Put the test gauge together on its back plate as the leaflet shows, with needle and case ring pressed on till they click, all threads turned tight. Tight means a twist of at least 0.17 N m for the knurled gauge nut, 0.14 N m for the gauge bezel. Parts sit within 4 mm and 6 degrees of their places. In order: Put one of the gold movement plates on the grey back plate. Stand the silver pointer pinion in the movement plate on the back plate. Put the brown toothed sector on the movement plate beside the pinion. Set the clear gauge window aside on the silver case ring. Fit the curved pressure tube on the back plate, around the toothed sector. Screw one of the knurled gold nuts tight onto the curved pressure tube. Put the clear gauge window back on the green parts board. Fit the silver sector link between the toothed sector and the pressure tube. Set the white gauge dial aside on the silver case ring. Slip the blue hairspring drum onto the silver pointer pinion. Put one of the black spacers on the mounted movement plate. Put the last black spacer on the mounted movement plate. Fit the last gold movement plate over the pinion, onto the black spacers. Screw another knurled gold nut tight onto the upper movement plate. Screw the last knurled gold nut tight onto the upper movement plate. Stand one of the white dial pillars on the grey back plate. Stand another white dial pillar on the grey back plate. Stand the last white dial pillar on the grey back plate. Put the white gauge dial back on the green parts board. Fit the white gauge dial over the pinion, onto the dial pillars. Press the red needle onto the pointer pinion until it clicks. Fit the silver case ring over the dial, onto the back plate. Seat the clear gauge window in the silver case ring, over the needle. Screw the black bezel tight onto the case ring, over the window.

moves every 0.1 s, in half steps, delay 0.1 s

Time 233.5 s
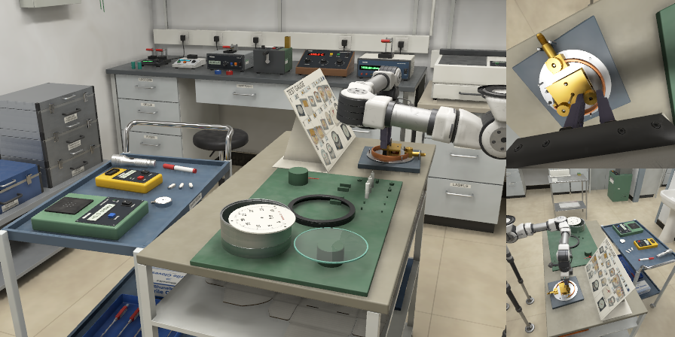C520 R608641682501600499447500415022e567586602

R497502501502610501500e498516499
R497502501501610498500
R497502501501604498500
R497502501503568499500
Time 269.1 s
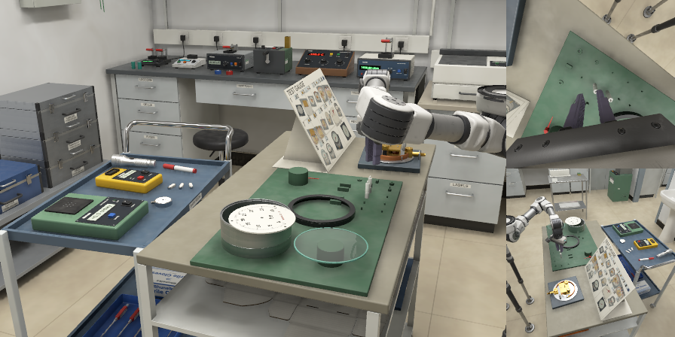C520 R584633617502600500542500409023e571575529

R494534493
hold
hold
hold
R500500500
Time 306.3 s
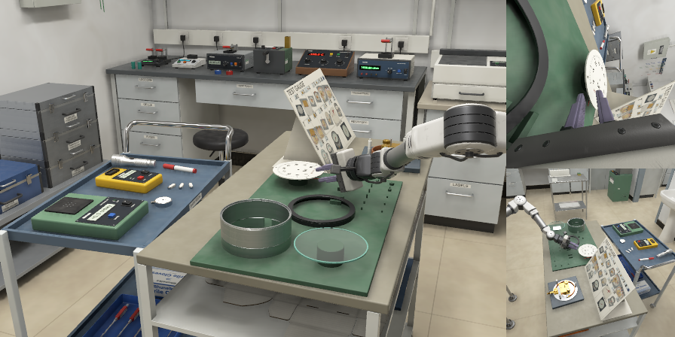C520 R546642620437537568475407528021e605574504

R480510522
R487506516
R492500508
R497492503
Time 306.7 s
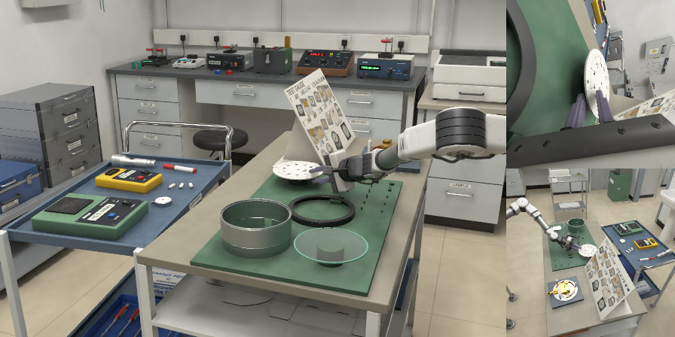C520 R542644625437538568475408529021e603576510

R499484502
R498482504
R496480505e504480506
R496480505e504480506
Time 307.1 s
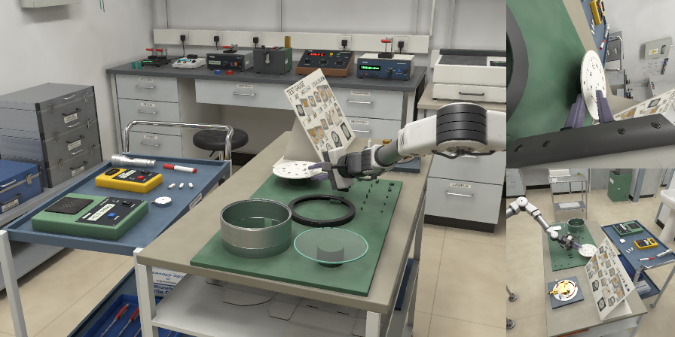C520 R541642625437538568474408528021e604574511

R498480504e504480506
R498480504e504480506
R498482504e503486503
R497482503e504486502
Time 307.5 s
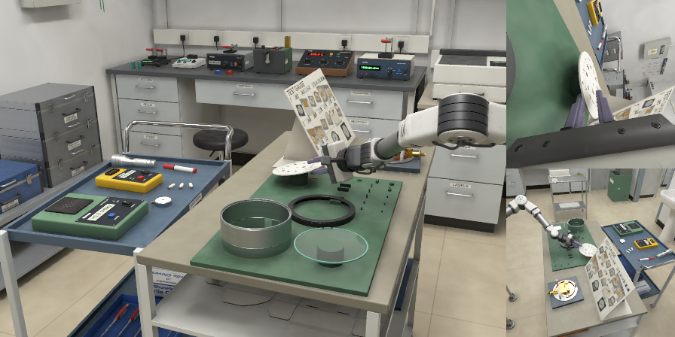C520 R541637626437538568475408528021e604570512

Re504488502
hold
hold
R500500500500500500479
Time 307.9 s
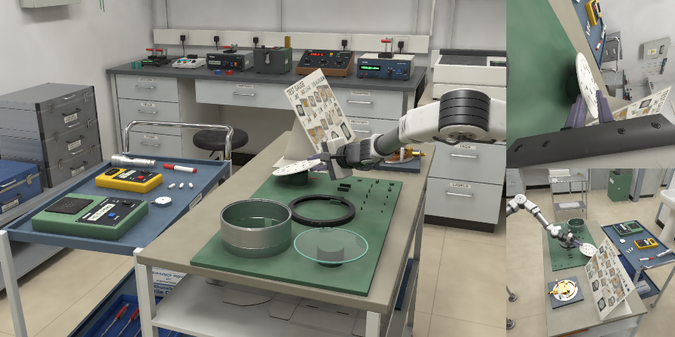C520 R540635626437538568475408529021e605568512

hold
hold
hold
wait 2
R500500500502500501500
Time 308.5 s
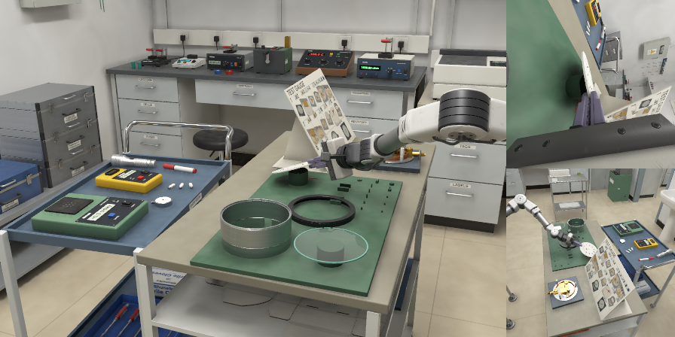C520 R540635626437538568475408529003e605568513

R501498498507500505500
R501494498511500509500
R502488496515500515500
R502484496522500520500
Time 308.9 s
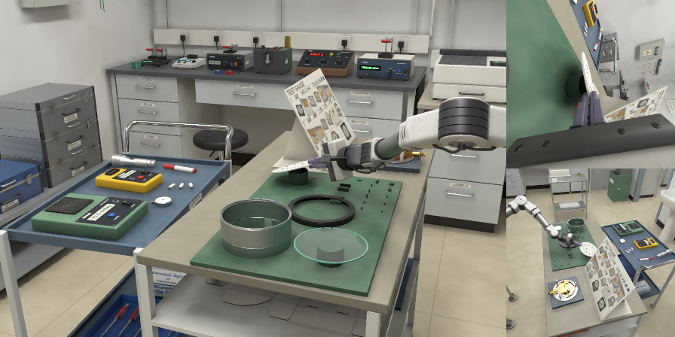C520 R540635626437535569477406526002e604573510

R502482494527500524500
R504476495528500525500e502612460
R523462501524500521500
R545452513517500516500
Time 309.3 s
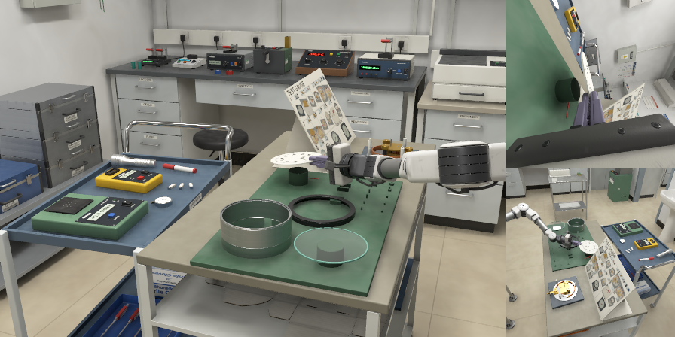C520 R541631625433511573493401509002e604593501

R574452525509500508500
R593462536
R603470544
R603478549500498500500e487476551
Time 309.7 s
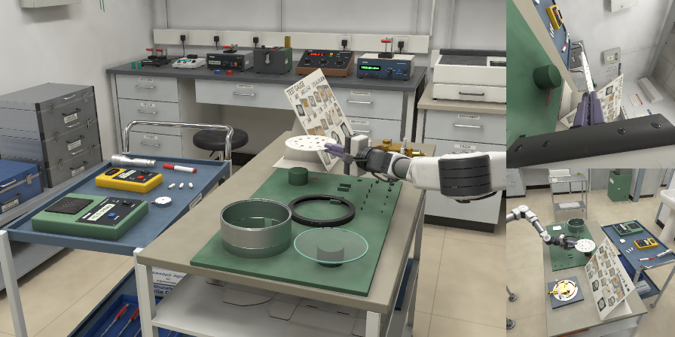C520 R555622630432501573499400501002e604595501

R603484555e485484565
R600492560e486500574
R597500563e488516580
R595504567e491520592
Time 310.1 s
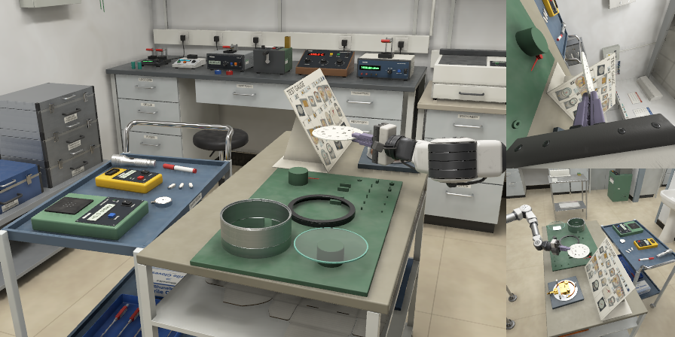C520 R576619641431501573499400501002e601592513

R594508571502500501500e495520604
R591512572
R589516573
R589514573500498500500
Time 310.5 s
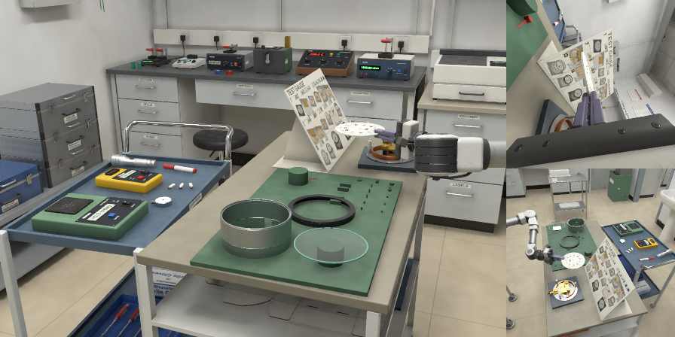C520 R595620655431501572499400500002e600596533

R590516574e527530616
R587518572e532522609
R576522565501500503500
R564530554
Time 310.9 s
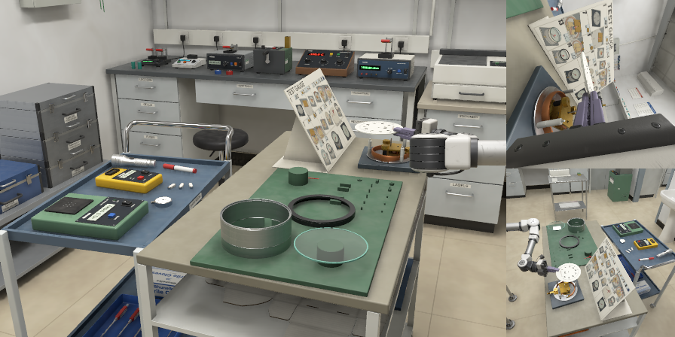C520 R614624670430501572499400501002e604602556

R540536533
R520538515
R505524504
hold
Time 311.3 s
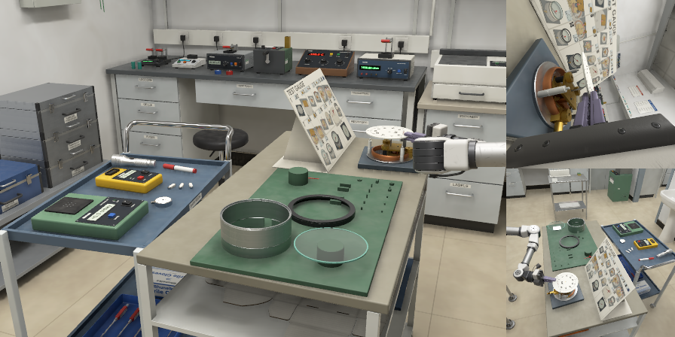C520 R623631678430500572500400501002e610609567

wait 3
R500500500
hold
hold
R501500498
R503504497
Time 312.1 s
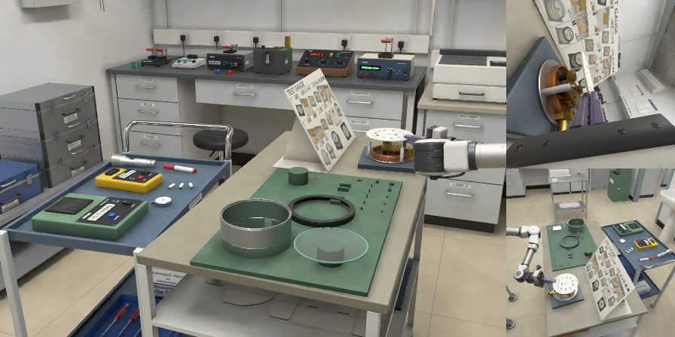C520 R623632678430500572500400501002e610609567

R504506495e501498503
R504506495
R503506497
R503508497
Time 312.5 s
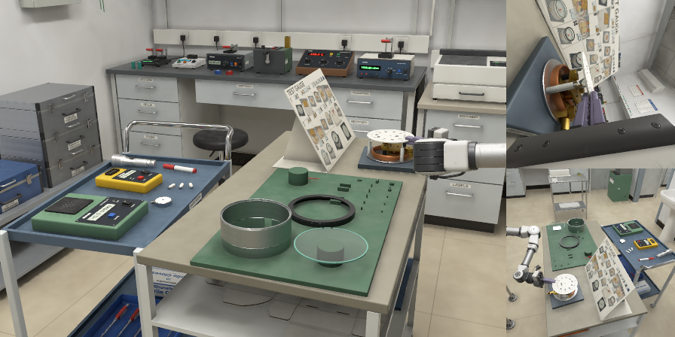C520 R624634677430500572500400501002e610609567

R503508497
R503508497
R501510498
R500512500
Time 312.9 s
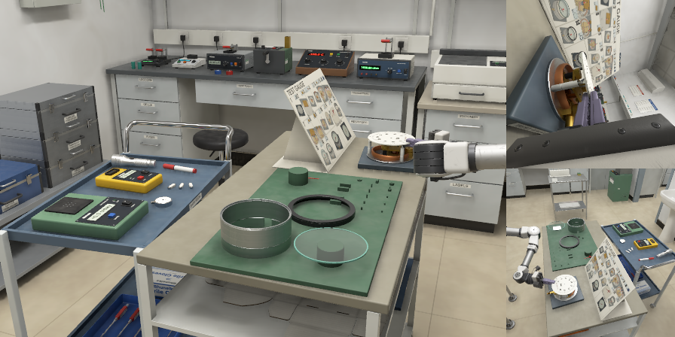C520 R625636677430500572500400501002e610610567

R499512502
R500512500
R500510500
hold
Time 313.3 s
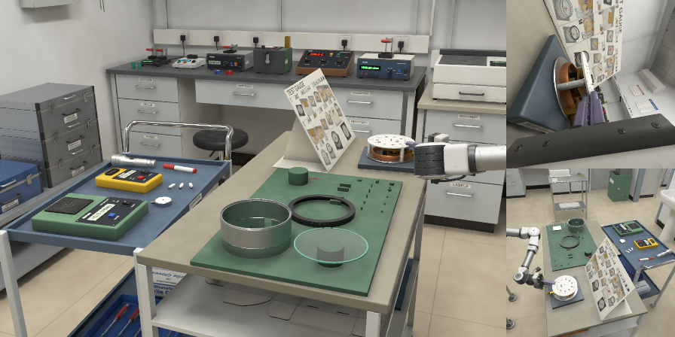C520 R624638677430500572500400501002e611612567

hold
R500502500500500500510
R500502500500500500509
hold
hold
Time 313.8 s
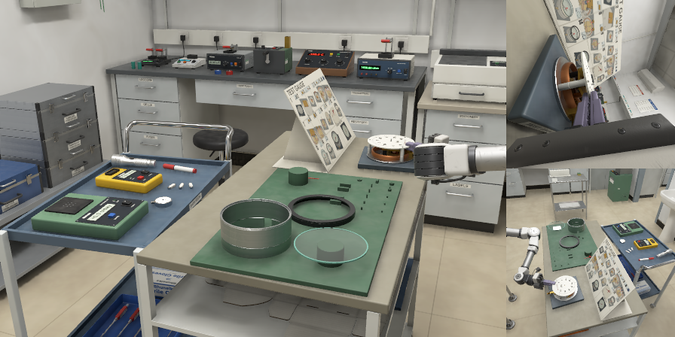C520 R624638677430500572501400500006e611612567

hold
R511500489
R524498473
R531480468e495490496
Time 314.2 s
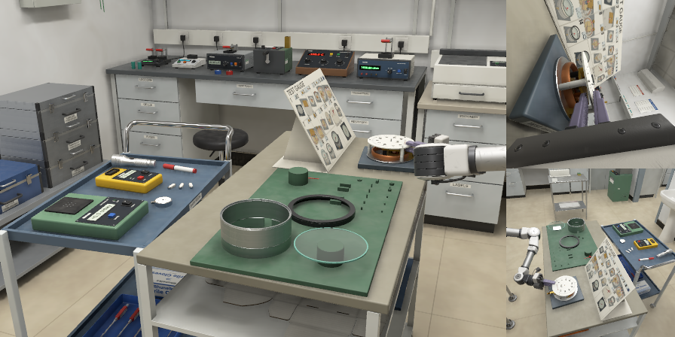C520 R625639676430500572500400500011e611613567

R525452472e492474494
R516422483e491460496
R506404492e490454493
R503406499e490454493
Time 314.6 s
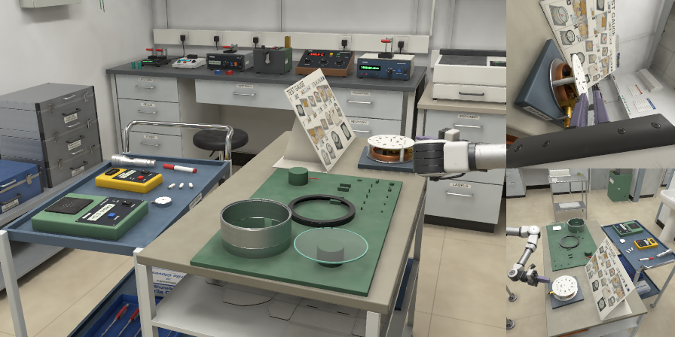C520 R630632671430500572500400500011e609608566

R500422500e494460498
R500454500
R500480500
hold
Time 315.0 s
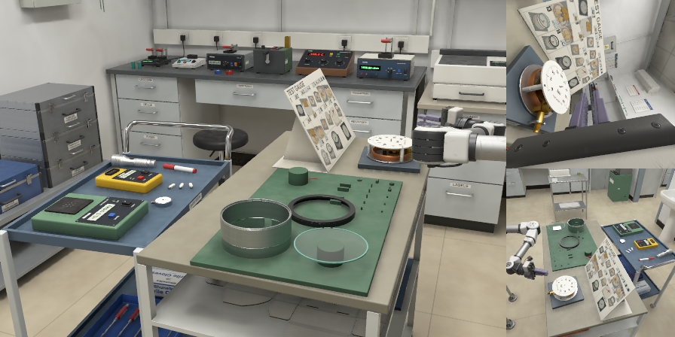C520 R630614670430500572500400501011e608601565

hold
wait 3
R499502502
hold
hold
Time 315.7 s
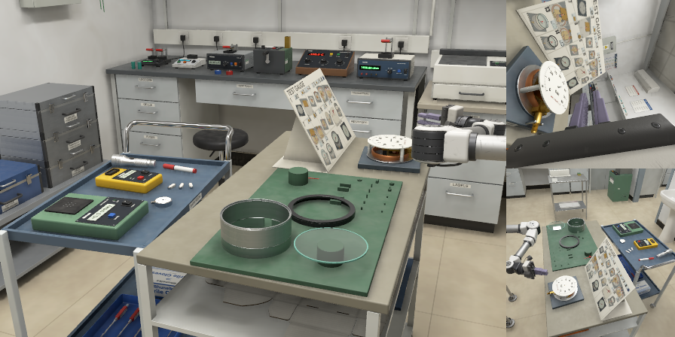C520 R630614670430500572500400500011e608600565

hold
B503499500
B512497500
B526493500
B541490501
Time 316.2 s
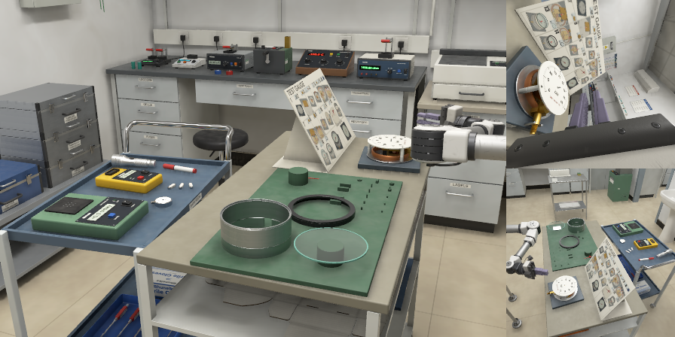C520 R630613671430500572500400500011e607600566

B551487501
B554487501
B549487500
B539490500
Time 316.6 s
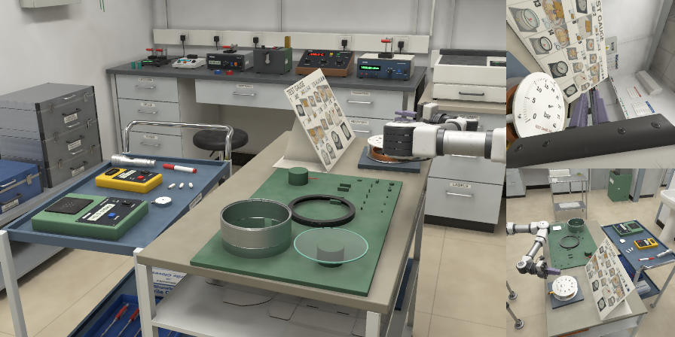C520 R612614682430500571500400500011e590600577

B524494500
hold
hold
hold
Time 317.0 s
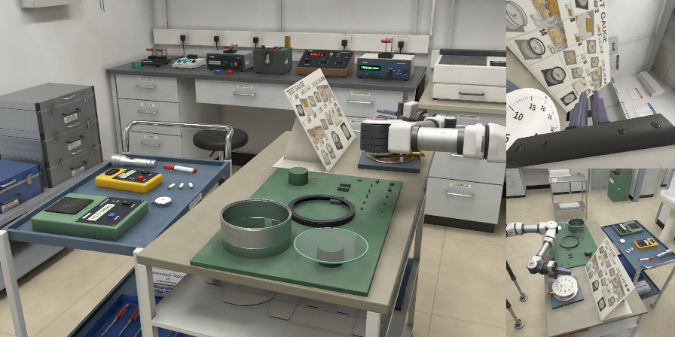C520 R602614689430500571500400500011e580600584

hold
hold
hold
hold
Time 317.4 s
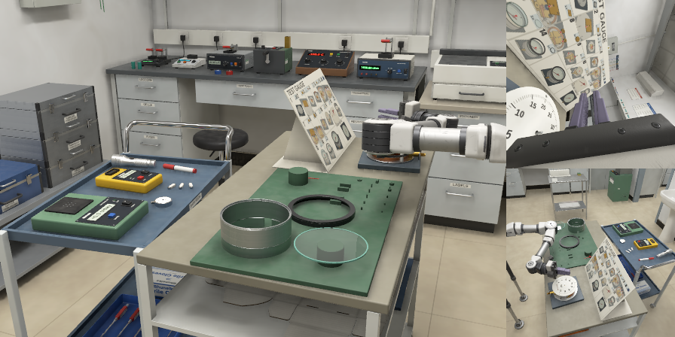C520 R603614689430500571500400500011e581600584

R480504485494500489515
R454508470487500475500
R431510453480498461500
R421514445475496452500e472498408
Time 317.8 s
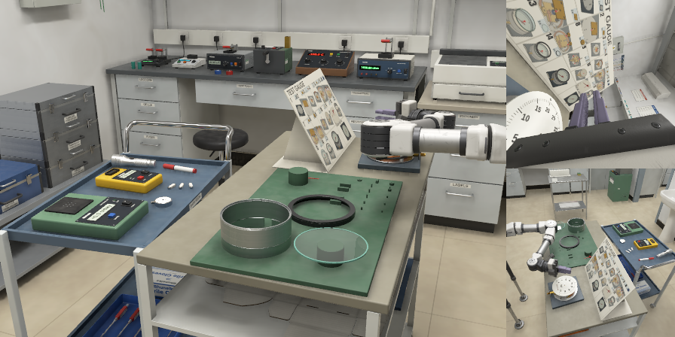C520 R599615686430509571492400505011e579601578

R418516439474494450500e475492402
R416516436474494450500
R415516435472492449500
R416516438470490448500
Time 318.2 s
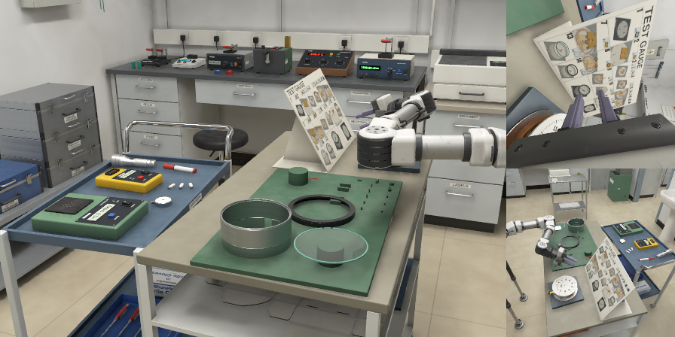C520 R582618674437545564459411521026e574600559

R418518439469488450500
R418520439468486452500
R418522439468484452500
R418524443466484453500
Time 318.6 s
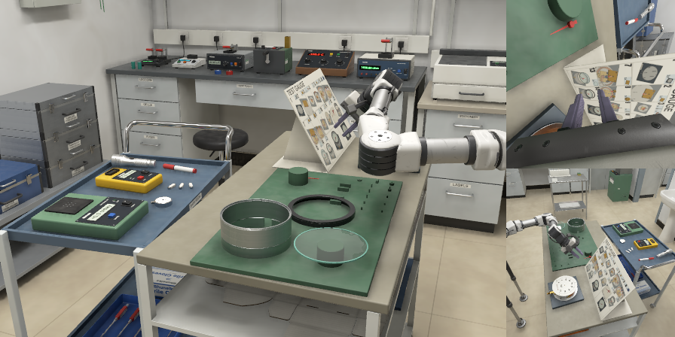C520 R564621661454576546429438532026e573599548

R415532449464482452500e501480524
R417538456463482454500e502476542
R419548465463482458500
R425556477466482464500
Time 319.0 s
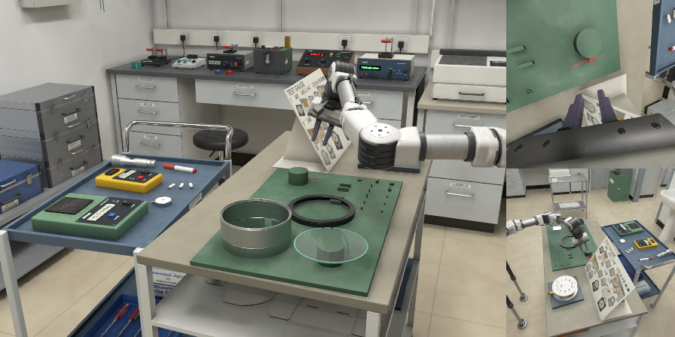C520 R547628650481596520409475533026e573596552

R447558486474486474500
R471552492484492487500
R487532494
R494512498
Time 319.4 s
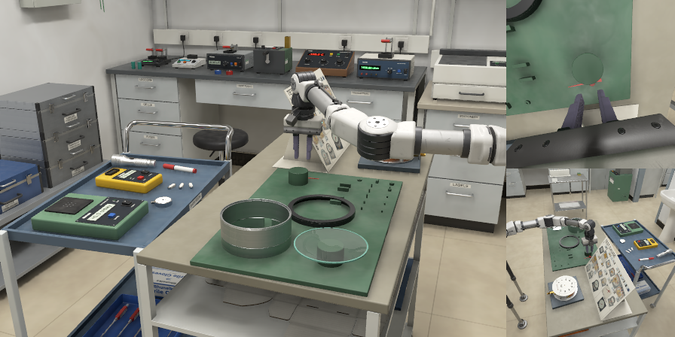C520 R536639646500600500404500527026e575596566

hold
hold
hold
hold
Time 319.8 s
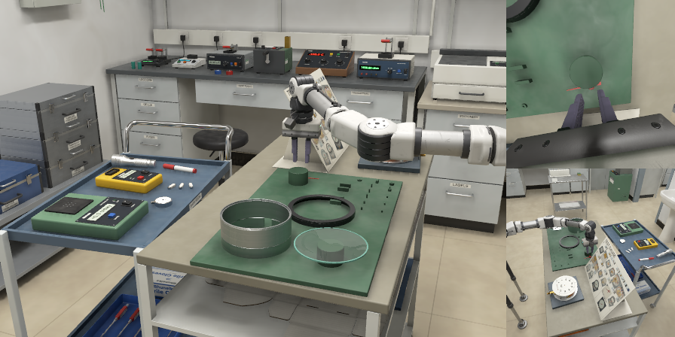C520 R535640645500600500404500526026e575597566

hold
hold
hold
R502500501
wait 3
R499518502498500499500
